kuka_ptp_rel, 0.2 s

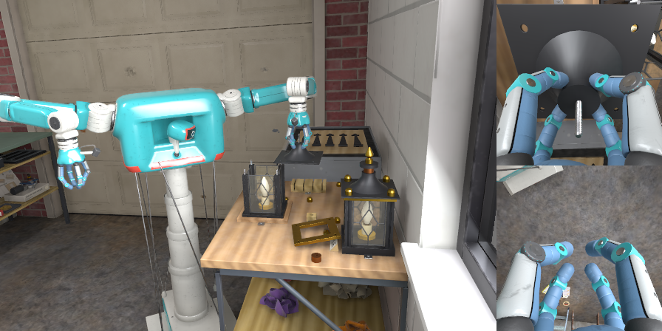R joints 70 100 -66 132 -78 81 -64, 317 -377 226, 0 0 -100, 40 -92 0, 22, tips 0 -18 123, 18 0 124, 0 18 124, -17 0 123. L joints 67 86 -52 107 -80 98 -42, 413 405 270, -1 1 -100, 16 -99 -1, 35, tips 0 23 122, 24 0 122, 0 -25 122, -25 0 122. Torso joints 525. Base. Camera 1685 -244 645, -90 32 -30, 35 94 -6

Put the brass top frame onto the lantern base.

R: PTP_REL {A1 0.02, A2 -0.06, A3 0.01, A4 -0.03, A5 -0.01, A6 0.04, A7 0.04}
L: PTP_REL {A1 2.67, A2 -2.05, A3 1.07, A4 5.64, A5 2.06, A6 1.79, A7 9.52}
L: GRIP(19.8)
